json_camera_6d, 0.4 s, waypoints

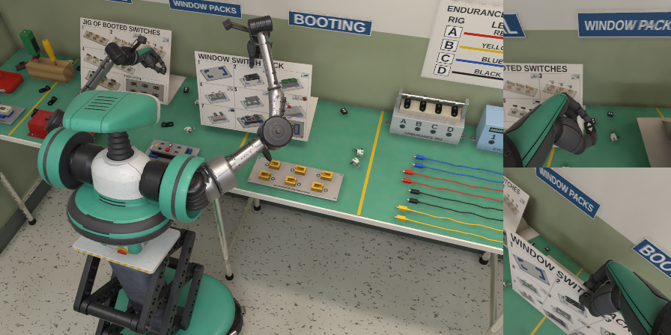R 3 -360 1679, -12 72 68, 15 -67 73, 0, tips 16 37 124, 21 50 126, 5 48 122, -12 46 121, -27 49 110. L -341 -380 1874, 62 51 60, 3 75 -67, 11, tips 16 -28 124, 15 -63 126, 7 -45 63, -10 -42 56, -22 -41 51. Base. Camera 1338, -6 -66 -75
{"right": {"position": [0.003, -0.360, 1.679], "rotation": [-0.981, -0.190, 0.025, 0.148, -0.668, 0.730], "gripper": 0.000, "thumb": [0.016, 0.037, 0.124], "index": [0.021, 0.050, 0.126], "middle": [0.005, 0.048, 0.122], "ring": [-0.012, 0.046, 0.121], "little": [-0.027, 0.049, 0.110]}, "left": {"position": [-0.341, -0.380, 1.874], "rotation": [0.785, -0.428, -0.447, 0.028, 0.746, -0.665], "gripper": 0.011, "thumb": [0.016, -0.028, 0.124], "index": [0.015, -0.063, 0.126], "middle": [0.007, -0.045, 0.063], "ring": [-0.010, -0.042, 0.056], "little": [-0.022, -0.041, 0.051]}, "base": [0.000, 0.000, 0.000]}

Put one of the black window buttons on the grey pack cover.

{"right": {"position": [-0.003, -0.353, 1.693], "rotation": [-0.981, -0.190, 0.025, 0.148, -0.668, 0.730], "gripper": 0.000, "thumb": [0.019, 0.067, 0.109], "index": [0.019, 0.029, 0.115], "middle": [0.005, 0.042, 0.118], "ring": [-0.012, 0.043, 0.120], "little": [-0.027, 0.050, 0.110]}, "left": {"position": [-0.341, -0.380, 1.873], "rotation": [0.785, -0.428, -0.447, 0.028, 0.746, -0.665], "gripper": 0.000, "thumb": [0.017, -0.043, 0.120], "index": [0.017, -0.049, 0.121], "middle": [0.007, -0.045, 0.063], "ring": [-0.010, -0.042, 0.057], "little": [-0.021, -0.041, 0.052]}, "base": [0.000, 0.000, 0.000]}
